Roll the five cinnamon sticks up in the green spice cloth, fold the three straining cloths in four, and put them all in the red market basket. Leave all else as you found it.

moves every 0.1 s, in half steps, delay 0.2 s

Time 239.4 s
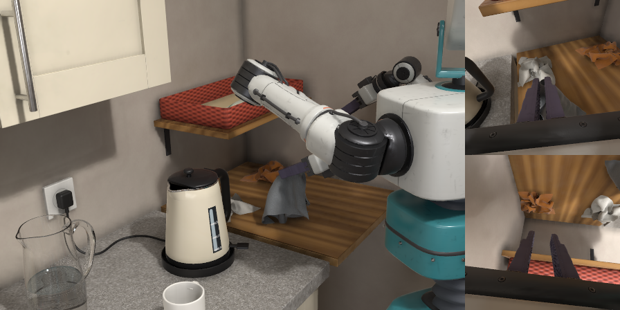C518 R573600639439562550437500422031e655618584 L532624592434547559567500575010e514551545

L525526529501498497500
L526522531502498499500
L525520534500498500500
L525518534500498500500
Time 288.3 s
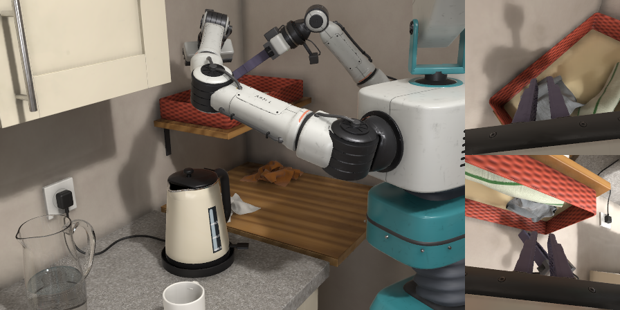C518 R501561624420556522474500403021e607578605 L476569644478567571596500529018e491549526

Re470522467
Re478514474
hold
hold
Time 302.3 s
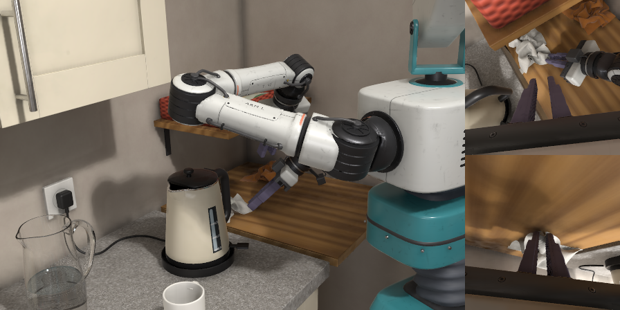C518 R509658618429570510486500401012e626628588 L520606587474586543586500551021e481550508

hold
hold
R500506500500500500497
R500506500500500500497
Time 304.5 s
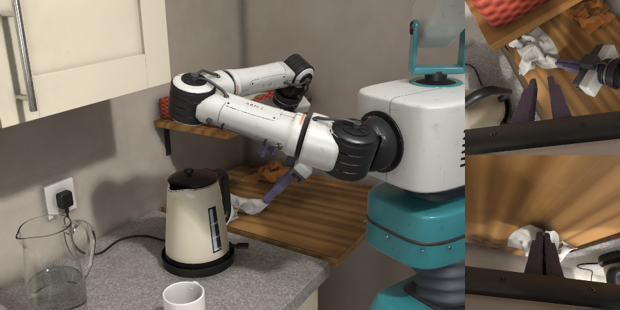C518 R520652615432573512482500402002e633631588 L520606587474586543586500551021e481550507

B499500499
B494500489
B484500472
R503498501 L504498499 B475501456
R504496499500502500500 L506498498 B471501449
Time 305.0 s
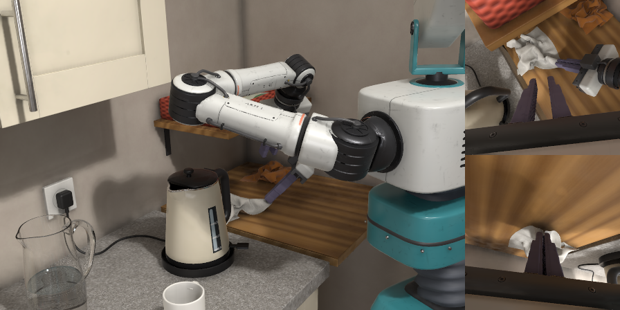C518 R523652616433573514480500402002e634631587 L522606588476587544587500549021e482550508

B473501452
B480501464
B490501482
hold
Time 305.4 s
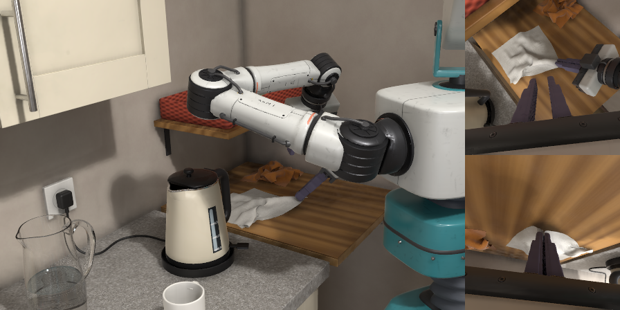C518 R546651616436573524465500406002e651631573 L542606589482586547593500536021e489550517

R496504501 L497502502
hold
hold
hold
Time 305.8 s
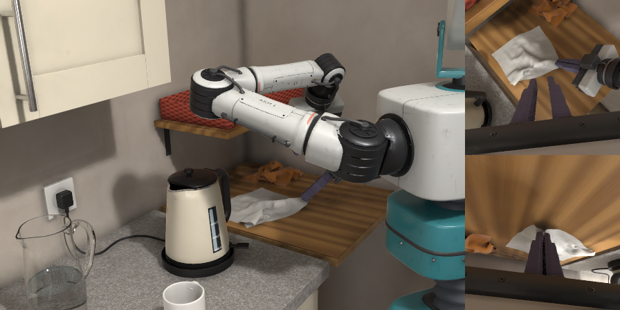C518 R548652616436573525464500407002e654631569 L543606589483586547594500535021e491550518

hold
R525498490499502498500 L497504495
R552496481498502497500 L493508490500500500503
R561496480499502496500 L494510487
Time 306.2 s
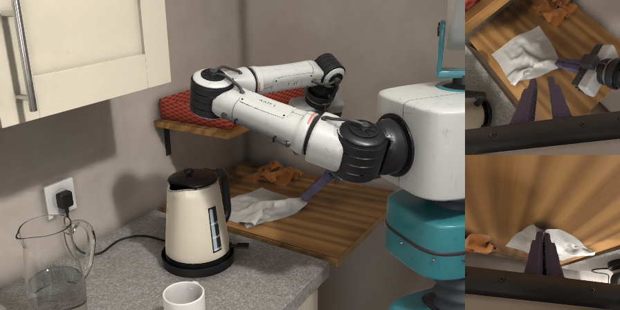C518 R549652616436573525464500407002e654631569 L543606589483586547594500535021e491550518

R560498481498504494500 L493514490500498500500
R556498483497504495500 L492526488
R554498487497502495500 L495536486500498500500
R552500494498502494500 L495542486500498500500
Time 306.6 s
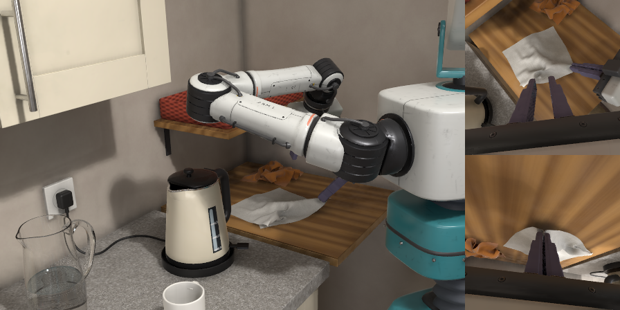C518 R562651611440575526461500408002e663634567 L542609586482586547594500535024e489551516

R549500501498504494500 L495546486500498500500
R548500506497504495500 L497550485500496500500
R546502510495502493500 L497554485
R546502510497502492500 L497558485e496522498
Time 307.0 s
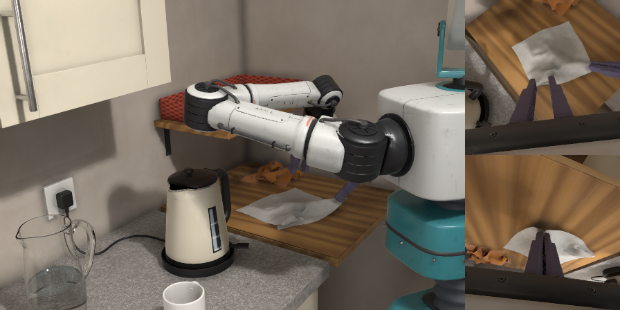C518 R573650610443578526459500409002e671635566 L540619583482586547593500537024e487556515

R541500511498504494500 L497556485497498499500
R526502506 L498534489
L499512496500500500500
L500500500
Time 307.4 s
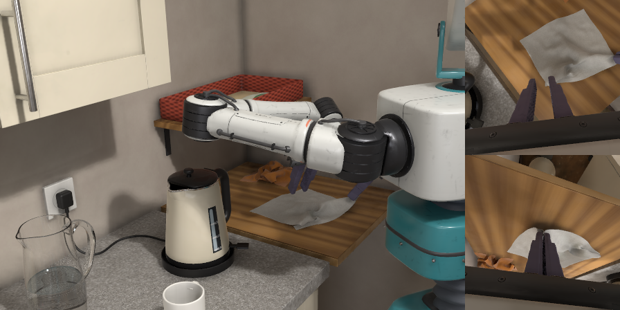C518 R583651613447581525457500410002e677634567 L540631580481587546592500538024e487561515

hold
hold
hold
L503524515503506501500
L507550532503514501503
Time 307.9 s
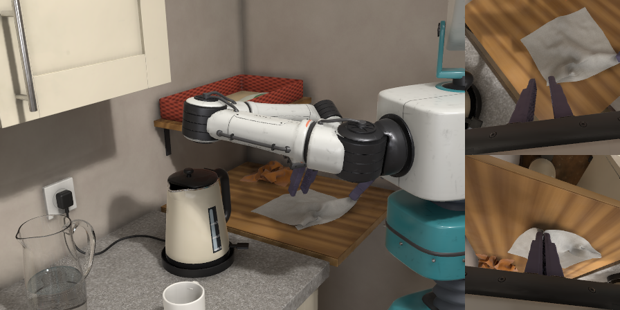C518 R583651613447581525457500410002e677634567 L540631580481587546592500538024e486562515

L508558536503518501500
L506554534503518501504
L506550530503518501500
L506548527506516501500e502518506
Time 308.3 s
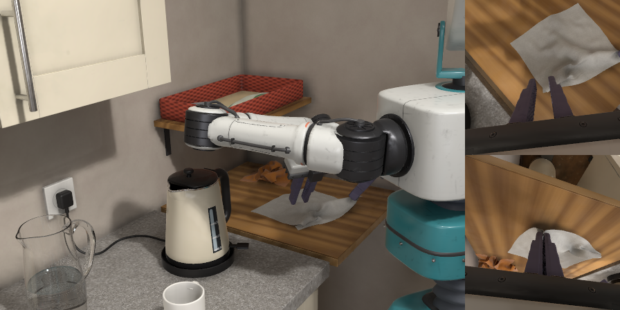C518 R583651613447581525457500410002e677634567 L541641586485586549596500529025e487567517

L504546524506516501500
L504540519503516501500
L501534512502512499500
L499528506
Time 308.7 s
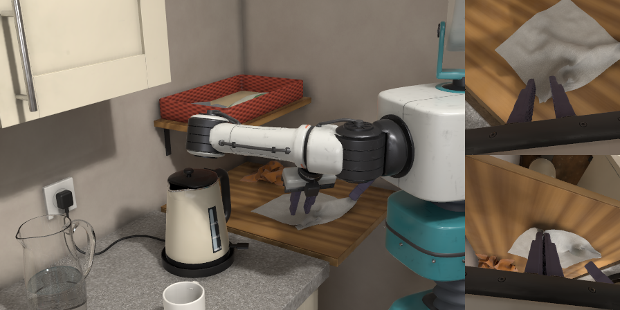C518 R583651613447581525457500410002e677634567 L542652592491584553599500516028e488572518

L498522501500502500500
L498518501500502500500
L492510506
L485504510
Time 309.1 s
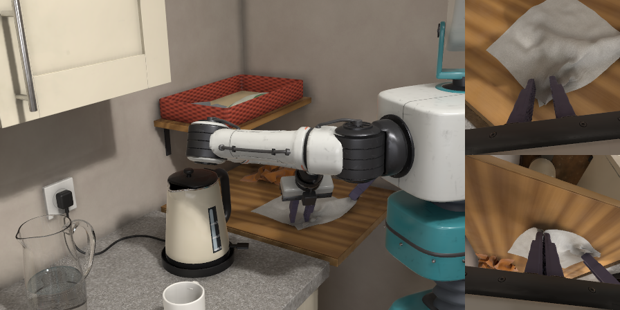C518 R583651613447581525457500410002e677634568 L542657593494584554599500512028e487575518

L479504512
L475504517
L474504518
L472504516
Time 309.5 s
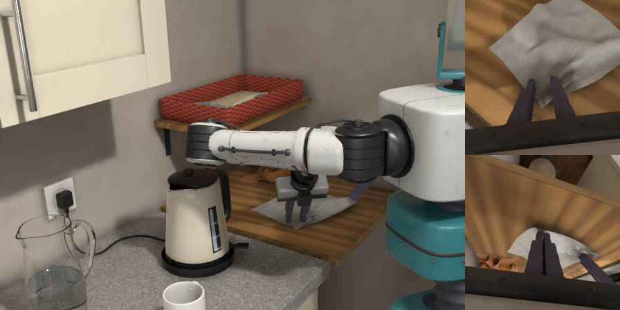C518 R583651613447581525457500410002e677634567 L539658596494584554599499511029e487576516

L472504516e499490498
L474502515
R501500502 L479502515
L482500512
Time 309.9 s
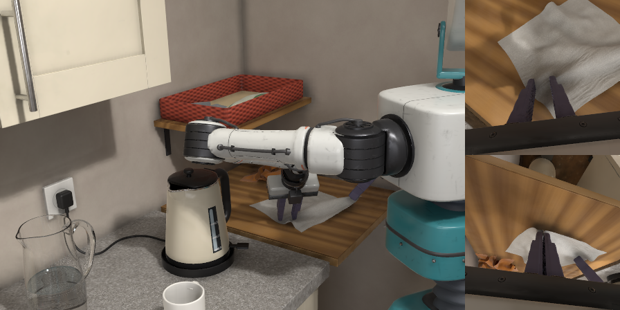C518 R583651613447581525457500410002e677634567 L534658599494584554599500511028e486574515

L492488503
L501472497500502500500
L507462493
L510462490500502500500
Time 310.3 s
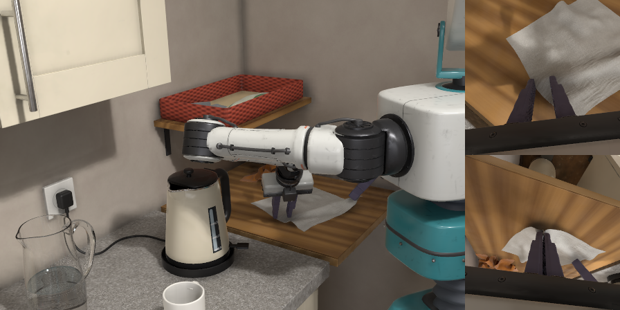C518 R583651613447581525457500410002e677634567 L531656601494584554599500511028e486573515

L515476483500502500500
L520492472500504500500
L524498464500506500500e498498489
L528500459e497496492
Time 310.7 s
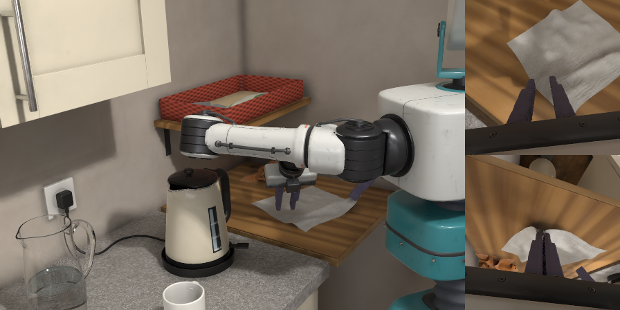C518 R583651613447581525457500410002e677634567 L534650598495584554600500509028e485570512

L528500456500504500500
L528500456500504500500
L517500472
L506500491
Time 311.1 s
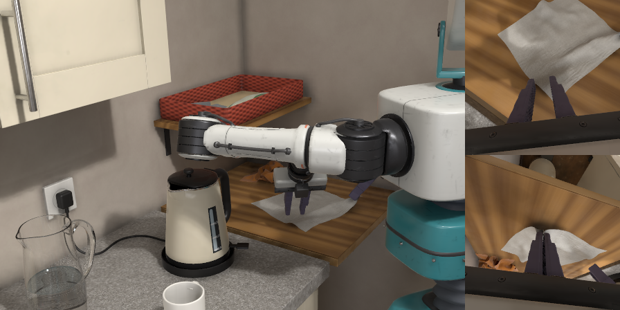C518 R583651613447581525457500410002e677634567 L540650588497584554600500506028e484570510

hold
hold
L500500500500502500500
hold
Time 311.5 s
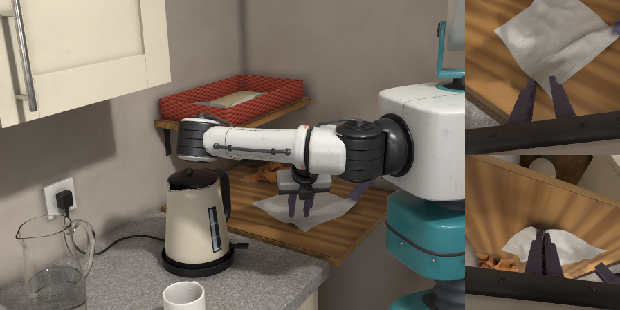C518 R583651613447581525457500410002e677634567 L541650586497584554600500505028e483571509

L504508499500498500500
L514522500
L519530499503496501500
L516532499503496501500
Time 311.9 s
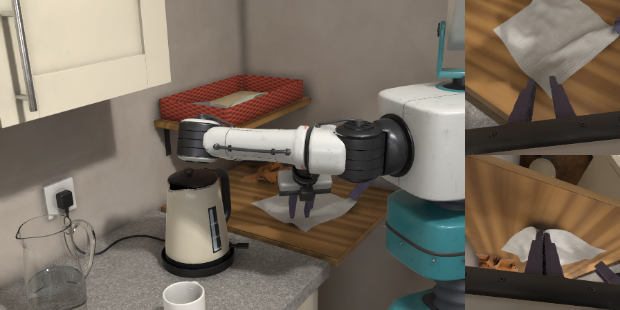C518 R583651613447581525457500410002e677634567 L542651586497584555600500505028e484571509

L512526499
L504516499500498500500
L502510499
L502510499
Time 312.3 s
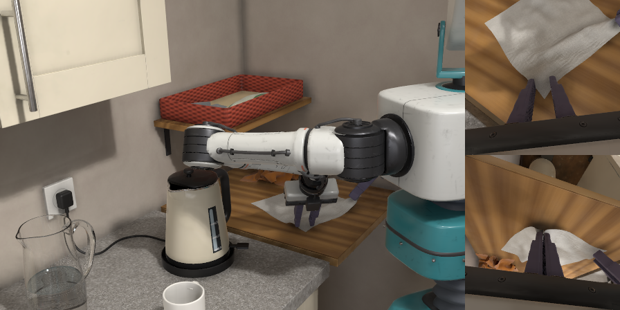C518 R583651613447581525457500410002e677634567 L545657586496583555600500507028e486577514

hold
L500506500
L500506500e503498505
Le503498505
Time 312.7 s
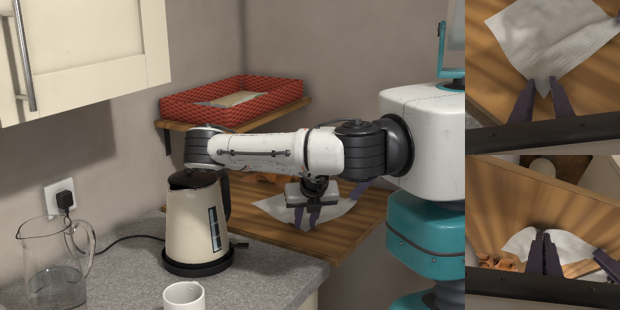C518 R583651613447581525457500410002e677634567 L545658586495583556600500508028e486578514

hold
L499506498500500500497
hold
hold
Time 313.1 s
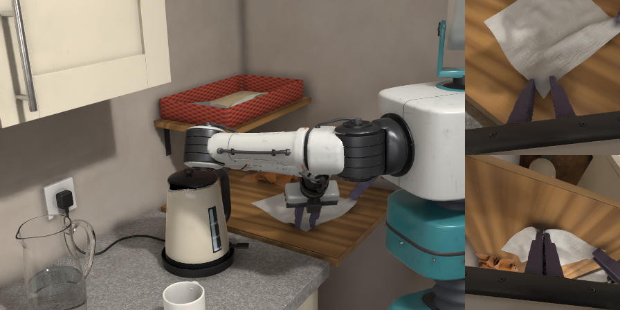C518 R583651613447581525457500410002e677634567 L545658586495583556600500508028e486577514

L500506500497500499509
hold
L499506498498500501497
hold
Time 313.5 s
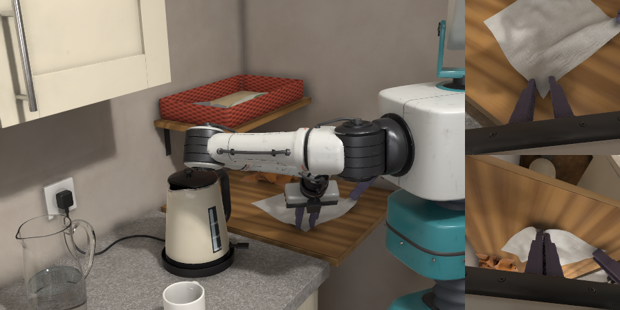C518 R583651613447581525457500410002e677634567 L545658586496583556600499508025e486577514

hold
hold
L499506498498500501497
hold
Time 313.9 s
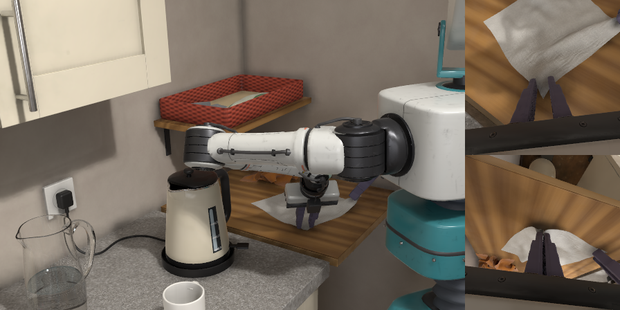C518 R583651613447581525457500410002e677634567 L545658586496583556600500508022e486577514

L499506498500500500497
hold
L497506499497500499497
hold
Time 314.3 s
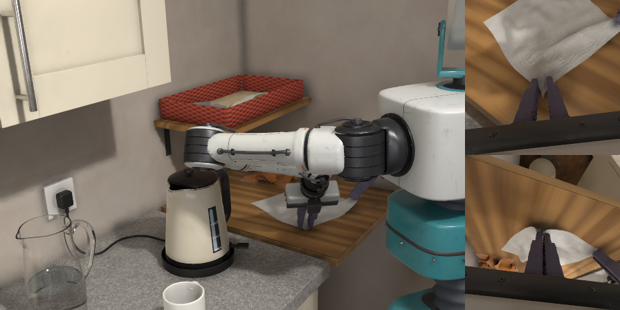C518 R583651613447581525457500410002e677634567 L546658586496582556600500508017e486577514

L496506498498500501497
hold
L499506498498498501497
L499506498
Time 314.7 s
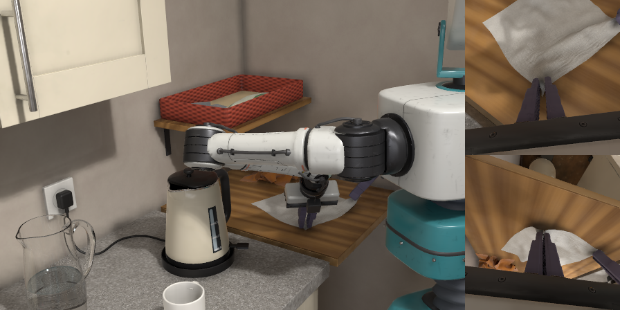C518 R583651613447581525457500410002e677634567 L545658586496583556600500508011e486577514

L499506498498500501497
hold
hold
hold
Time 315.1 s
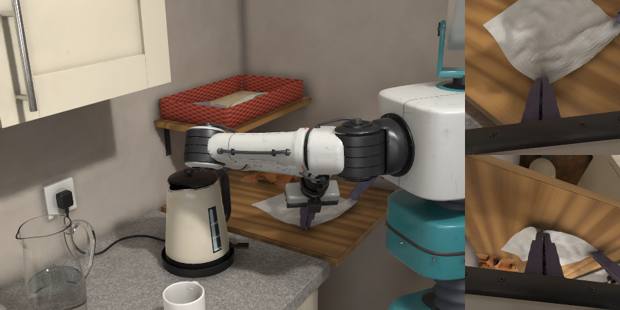C518 R583651613447581525457500410002e677634567 L546658586495583556600500508002e486577515

hold
R493490505501500502500 L501488497497496499507
R488480511502502503500 L502468496494492499500
R486474512502504503500 L503454498494490499500e505468514
R490474510501504504500 L505452497496490501500
R490472510502504506500 L506452498496492501500
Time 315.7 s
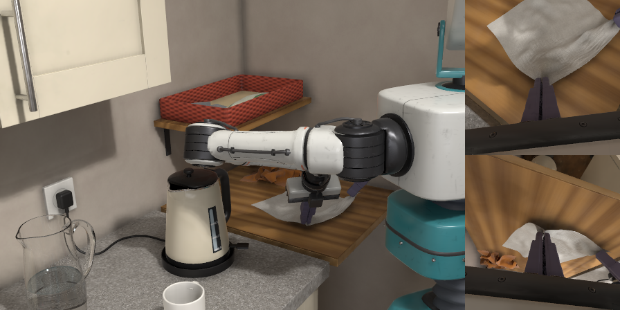C518 R582648614446580527456500410002e676633568 L546654585494584554599500512002e486576515

R491470508 L506454498494492499500
R495462506503504505500 L505450497496490498500
R498454504506504508500 L507448495497490499500
R501450504507504510500 L507446495496490501500e509462513
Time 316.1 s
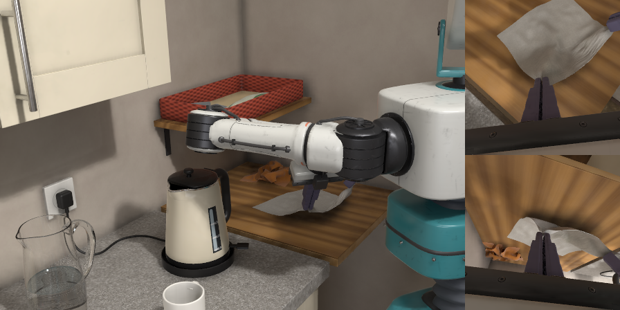C518 R580641616444578529454500411002e674632570 L547643585491586550598500519002e488569518

R502448506504504509500 L505444497494490499500
R501444504504504509500 L505444497494490499500
R498442504506504508500 L507444495494490499500
R501444504506506508500 L507444495496488498500
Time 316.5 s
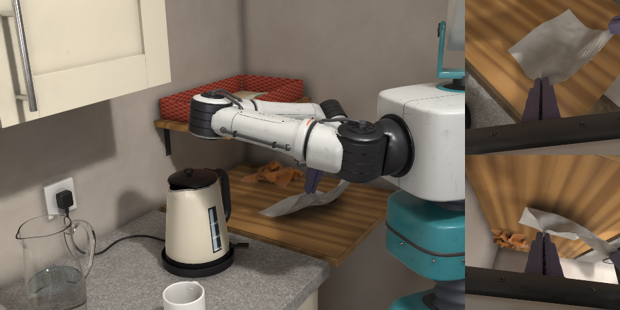C518 R580630617440572534451500413002e673631572 L548631584488588547597500526002e489562520

R501444504504506509500 L507444495496490498500
R503444501504504509500 L508446494497492499500
R506444498507504510500 L510444493497492499500
R507446500507504510500 L512444492497492499500e517460508
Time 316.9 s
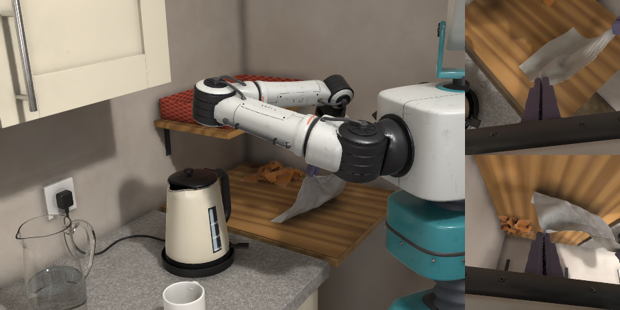C518 R580617618437567539447500415002e670628575 L550618583485589543594499533002e491555522

R509446499507504510500 L513444491494492499500
R509444496507504510500 L513446491496492498500
R509444496506504508500e485490510 L513446491497492499500
R509444496506504508500 L514444488497492499500
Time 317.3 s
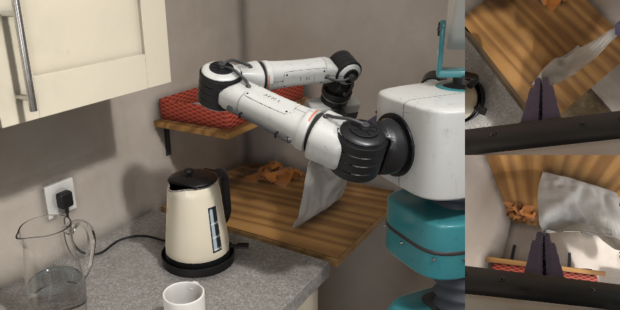C518 R582605617433560544445500417002e670626577 L553606581484591539592500539002e495547523

R509448496506506508500 L512448489497492499500
R506468498503504505500 L508468494
L503490498499498498500
hold
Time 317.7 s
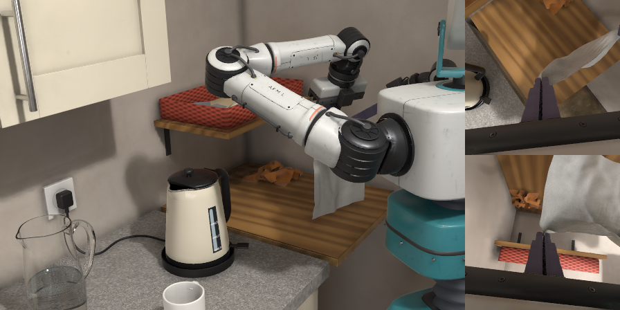C518 R584593617431553549442500419002e667623580 L555594578482591537590500544002e498541524

L498502501500500500500
hold
hold
hold
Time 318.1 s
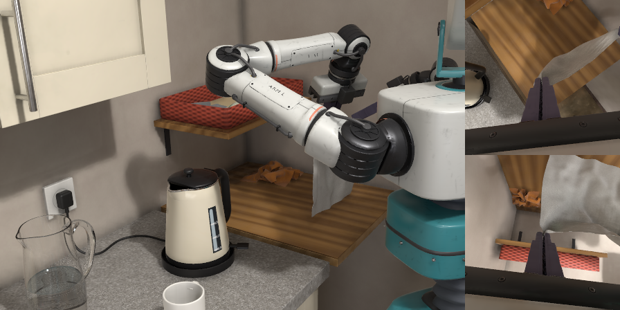C518 R584593617431553549442500419002e666623580 L555594578482591536589500545002e499540524

hold
hold
hold
hold
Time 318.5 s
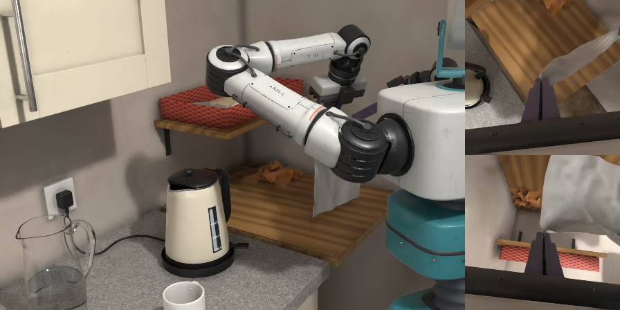C518 R584593617431553549442500419002e666623580 L555594578482591536590500545002e499540525

hold
hold
hold
hold
